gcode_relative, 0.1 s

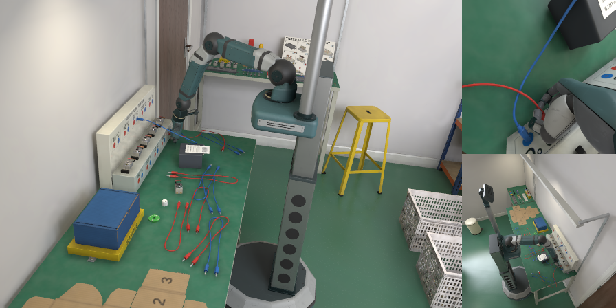R 589 -218 830, 41 -64 -65, -7 69 -72, 0, tips 20 38 104, 20 51 106, 7 45 63. Base. Camera -50 1718 1824, 15 -87 -47, -97 -21 8

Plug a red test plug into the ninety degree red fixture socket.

G91 G1 X-1.8 Y0.2 Z0.0
